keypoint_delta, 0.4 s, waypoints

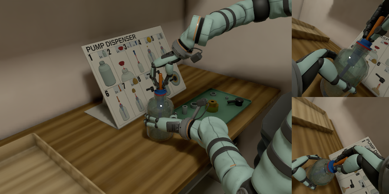R 41 324 727, -5 100 4, -98 -6 19, 4, tips 13 31 105, 20 48 105, 6 47 106. L 35 434 716, -24 24 94, 97 0 25, 81, tips 13 16 101, 18 -82 106, 4 -82 107. Base. Camera 513, -1 45 89, 100 2 0

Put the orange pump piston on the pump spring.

R500502502494499499503500498t500499500i501500500m500500501 L499500500491501496511500502t500494502i499512502m500507500 B500500500
